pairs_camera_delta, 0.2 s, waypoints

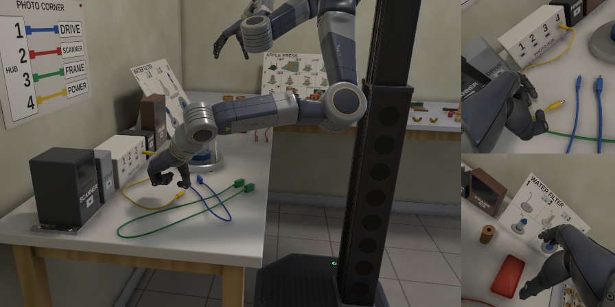R 3 -377 1429, -2 94 34, -99 -6 12, 96, tips 15 -12 123, 21 106 124, 4 106 125, -13 107 122, -28 104 102. L -144 84 935, 8 84 53, 91 16 -39, 12, tips 17 -27 106, 18 -67 107, 6 -43 74, -10 -40 66, -22 -39 59. Base. Camera 433, 2 -94 -33

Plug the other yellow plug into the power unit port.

R: position x=+0 y=+0 z=-1 rotation rx=+0.0 ry=+0.0 rz=-0.1 thumb thumb_x=+0 thumb_y=+0 thumb_z=+0 | L: position x=+6 y=+9 z=+18 rotation rx=+0.1 ry=-1.2 rz=-0.5 grip=+1 middle middle_x=+0 middle_y=-1 middle_z=-1 ring ring_x=+0 ring_y=+0 ring_z=+0 little little_x=+0 little_y=+0 little_z=+0 | base forward=+0 left=+0 turn_left=+0.0
